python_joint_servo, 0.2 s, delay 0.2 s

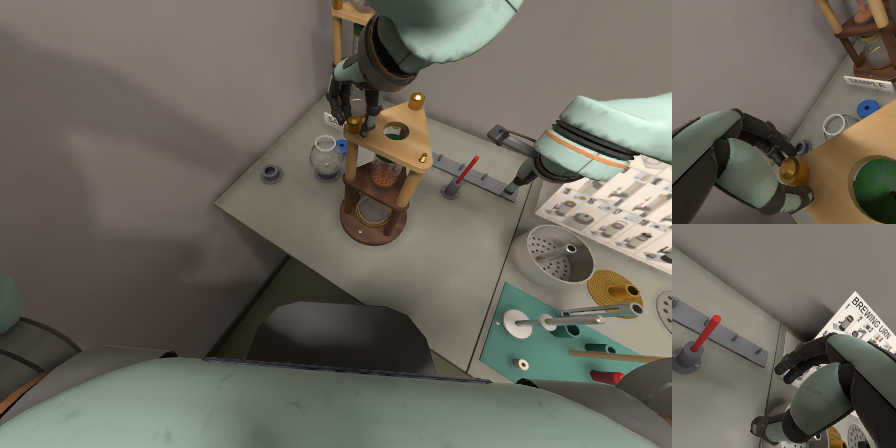R joints 126 86 -123 139 -146 99 -82, 409 -312 972, 0 0 -100, 65 -76 -1, 45, tips 13 11 104, 20 68 106, 6 69 106. L joints 147 28 -109 102 140 -101 165, 432 -2 1078, 0 0 -100, -70 -71 0, 30, tips 13 -17 104, 20 -59 105, 5 -59 105. Torso joints 219. Base. Head 4 55. Camera 141 3 1321, 43 4 -90, 7 -100 -1
right.servo_j([2.197, 1.494, -2.152, 2.431, -2.541, 1.730, -1.433])
right.gripper.move(0.045)
right.move_thumb(0.013, 0.011, 0.104)
right.move_index(0.020, 0.068, 0.106)
right.move_middle(0.006, 0.069, 0.106)
left.servo_j([2.561, 0.497, -1.904, 1.783, 2.448, -1.759, 2.875])
left.gripper.move(0.030)
left.move_thumb(0.013, -0.017, 0.104)
left.move_index(0.020, -0.059, 0.105)
left.move_middle(0.005, -0.059, 0.105)
torso.move(0.219)
base.move(0.000, 0.000, 0.000)
head.move(0.066, 0.966)

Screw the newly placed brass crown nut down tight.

right.move_thumb(0.012, 0.011, 0.104)
right.move_index(0.020, 0.069, 0.106)
left.servo_j([2.562, 0.496, -1.903, 1.781, 2.450, -1.761, 2.874])
left.gripper.move(0.017)
left.move_thumb(0.013, -0.023, 0.104)
left.move_index(0.020, -0.051, 0.105)
left.move_middle(0.005, -0.051, 0.105)
